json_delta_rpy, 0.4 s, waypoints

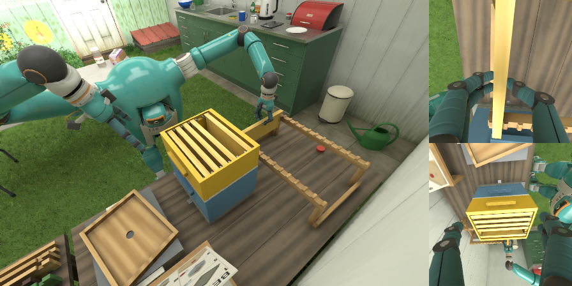R 459 -161 1185, 0 37 -93, -100 2 0, 126, tips 0 -75 146, 12 74 146, -12 74 147. L 417 452 877, -4 -1 -100, 100 -1 -4, 15, tips 0 16 144, 12 -16 146, -12 -16 146. Base. Camera 949 -186 1528, -61 37 -70, 58 81 -8

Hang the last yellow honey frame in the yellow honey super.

{"right": {"position": {"x": -0.1, "y": -0.1, "z": 0.0}, "thumb": {"thumb_x": 0.0, "thumb_y": 0.1, "thumb_z": 0.2}, "index": {"index_x": 0.0, "index_y": 0.0, "index_z": 0.6}, "middle": {"middle_x": 0.0, "middle_y": -0.8, "middle_z": -0.1}}, "left": {"position": {"x": 31.2, "y": -18.9, "z": 121.5}, "rotation": {"roll": 0.3, "pitch": 0.1, "yaw": 7.0}, "grip": 0.00, "thumb": {"thumb_x": 0.0, "thumb_y": -28.7, "thumb_z": -16.6}, "index": {"index_x": 0.0, "index_y": 24.0, "index_z": -11.0}, "middle": {"middle_x": 0.0, "middle_y": 24.0, "middle_z": -10.9}}, "base": {"forward": 0.0, "left": 0.1, "turn_left": 0.0}}
